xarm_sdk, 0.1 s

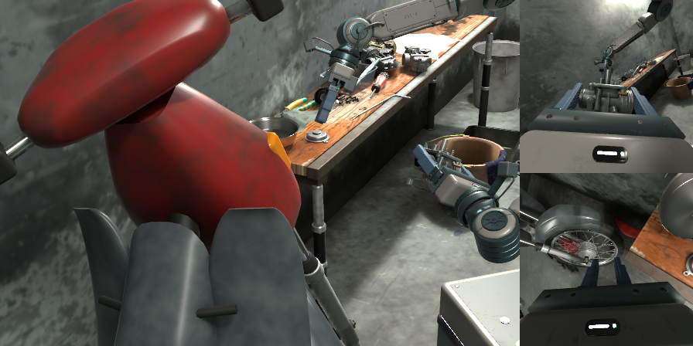R 473 -419 627, 49 33 -81, -11 -90 -43, 28. L 375 -23 680, 3 -98 21, -85 -13 -51, 87. Camera 939 1084 1264, -18 -88 -44, -97 23 -5
right.set_servo_cartesian([472.6, -419.4, 627.1, -151.9, -24.0, -19.4])
right.set_gripper_position(216)
left.set_servo_cartesian([375.2, -22.9, 679.6, -67.9, -56.9, 163.2])
left.set_gripper_position(672)

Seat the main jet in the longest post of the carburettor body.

right.set_servo_cartesian([487.1, -483.2, 618.3, -161.6, -32.8, -15.8])
left.set_servo_cartesian([375.2, -22.9, 680.6, -58.4, -67.4, 152.2])
left.set_gripper_position(594)
